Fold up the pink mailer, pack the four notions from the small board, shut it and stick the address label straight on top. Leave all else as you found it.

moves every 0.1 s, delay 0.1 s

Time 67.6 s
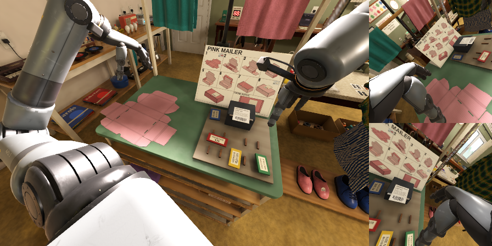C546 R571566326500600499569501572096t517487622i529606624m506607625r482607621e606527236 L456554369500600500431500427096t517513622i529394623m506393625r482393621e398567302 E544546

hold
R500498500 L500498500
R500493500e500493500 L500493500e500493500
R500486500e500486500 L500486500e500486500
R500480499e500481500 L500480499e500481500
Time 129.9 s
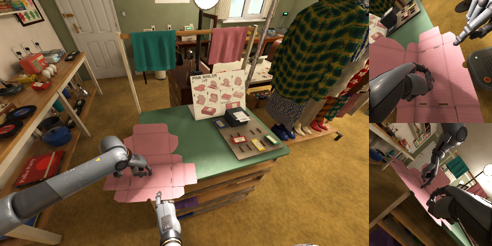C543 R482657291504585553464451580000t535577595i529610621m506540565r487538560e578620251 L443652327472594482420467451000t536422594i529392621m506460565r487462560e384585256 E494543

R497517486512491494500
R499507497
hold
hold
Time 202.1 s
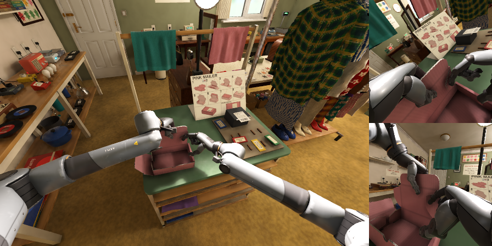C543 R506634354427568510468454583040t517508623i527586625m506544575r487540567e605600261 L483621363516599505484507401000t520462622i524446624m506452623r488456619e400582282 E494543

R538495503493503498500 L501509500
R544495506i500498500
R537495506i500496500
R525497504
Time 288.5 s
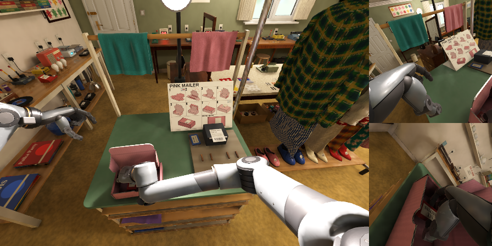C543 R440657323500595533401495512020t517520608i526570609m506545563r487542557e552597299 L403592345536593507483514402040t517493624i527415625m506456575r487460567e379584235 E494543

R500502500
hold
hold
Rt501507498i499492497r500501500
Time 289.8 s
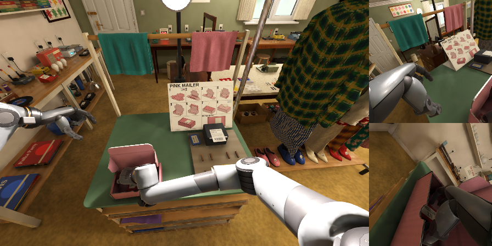C543 R440659323500595533401495513032t517513610i527579611m506544567r487541560e552597299 L403592345536593507483514402040t517493624i527415625m506456575r487460567e379584235 E494543

Rm500500506r500500505
Rt501500500r500500504
Rm500499504
Rr500500501
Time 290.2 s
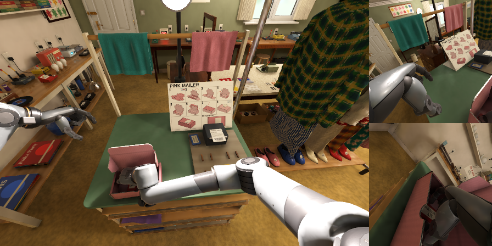C543 R440659323500595533401495513033t517512611i527580612m506544574r487540566e552597299 L403592345536593507483514402040t517493624i527415625m506456575r487460567e379584235 E494543

R500497499m500500501
R501483495
R502468491
R503461488
R505461485
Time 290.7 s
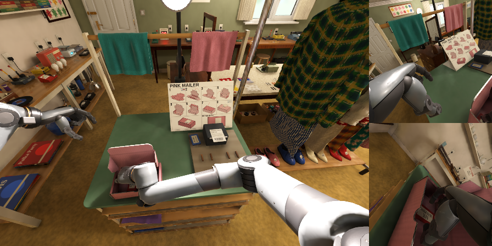C543 R441652321499595533401495513033t517512611i527580612m506544575r487540566e554595301 L403592345536593507483514402040t517493624i527415625m506456575r487460567e379584235 E494543

R515467478
R529474473e526494502
R544482480e541493499
R554489493e552490494
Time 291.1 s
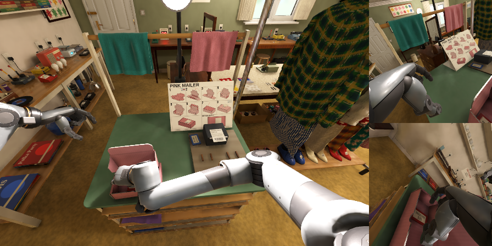C543 R447638312499594533401495512033t517512611i527580612m506544575r487540566e562592303 L403592345536593507483514402040t517493624i527415625m506456575r487460567e379584235 E494543

R561493504e559485489
R563495511e562477486
R563496514
R563496514
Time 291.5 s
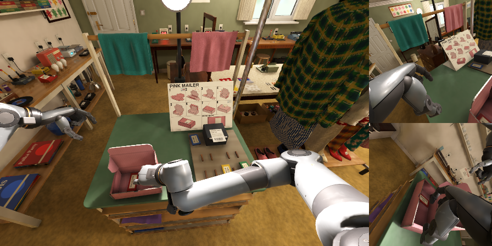C543 R472634312499594533401495513033t517512611i527580612m506544575r487540566e586585298 L403592345536593507483514402040t517493624i527415625m506456575r487460567e379584235 E494543

R563495514498498499500
R564496515496496500500
R564496516494494500500
R562496516493494500500
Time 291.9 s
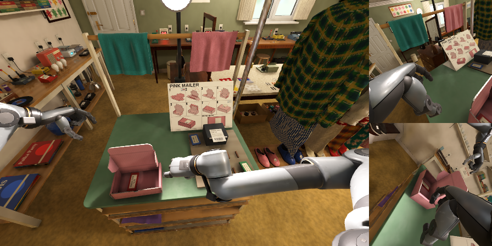C543 R499632317498595530401495510033t517512611i527580612m506544575r487540566e610568286 L403592345536593507483514402040t517493624i527415625m506456575r487460567e379584235 E494543

R551496515494495501500
R541497513495496501500e506453487
R537497511495497500500
R538497512496497500500
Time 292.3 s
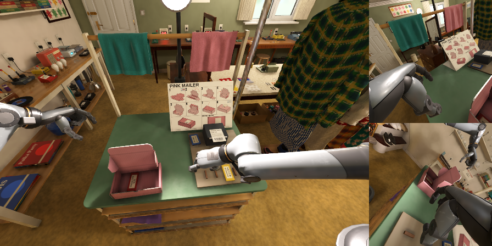C543 R521630323494597522400494502033t517512611i527580612m506544575r487540566e618544276 L403592345536593507483514402040t517493624i527415625m506456575r487460567e379584235 E494543

R538497511496497500500e504488486
R538497510495496500500e506496485
R542497511494495501500
R551496514494495501500
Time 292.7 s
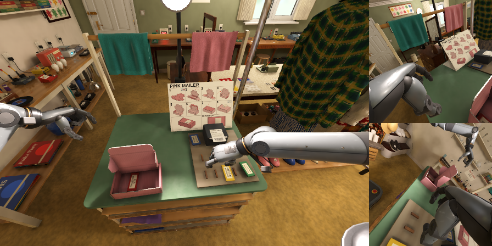C543 R538629327493598516400493498033t517512611i527580612m506544575r487540566e620537270 L403592345536593507483514402040t517493624i527415625m506456575r487460567e379584235 E494543

R559495517494494501500
R563495518493494501500
R560495517493494501500
R549496514494495501500
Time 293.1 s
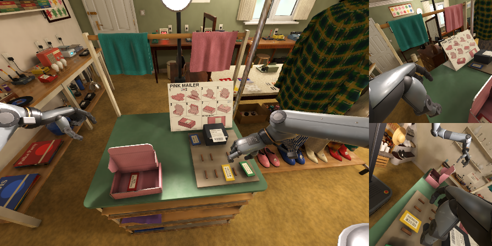C543 R562627333490599507401490490033t517512611i527580612m506544575r487540566e621536266 L403592345536593507483514402040t517493624i527415625m506456575r487460567e379584235 E494543

R534498509495496501500
R517499505
hold
hold
